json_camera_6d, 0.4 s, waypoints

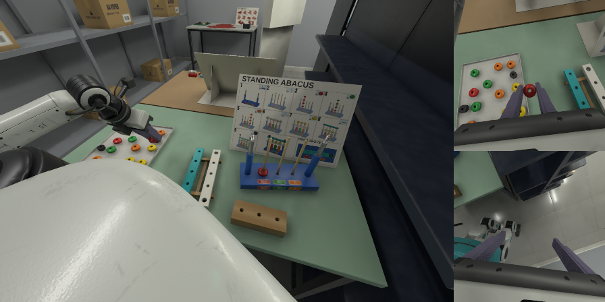R 366 287 -1, 0 72 69, 70 50 -52, 128. L -270 -53 607, 11 28 95, 97 18 -17, 34. Base. Head 46 44. Camera 492, 0 -72 -69
{"right": {"position": [0.366, 0.287, -0.001], "rotation": [0.718, -0.483, 0.501, 0.696, 0.499, -0.516], "gripper": 0.128}, "left": {"position": [-0.270, -0.053, 0.607], "rotation": [0.220, -0.942, 0.252, 0.969, 0.181, -0.168], "gripper": 0.034}, "base": [0.000, 0.000, 0.000], "head": [0.800, 0.768]}

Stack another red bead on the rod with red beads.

{"right": {"position": [0.366, 0.287, -0.001], "rotation": [0.718, -0.484, 0.501, 0.696, 0.499, -0.516], "gripper": 0.128}, "left": {"position": [-0.130, -0.076, 0.574], "rotation": [0.215, -0.944, 0.251, 0.969, 0.174, -0.175], "gripper": 0.024}, "base": [0.000, 0.000, 0.000], "head": [0.800, 0.768]}
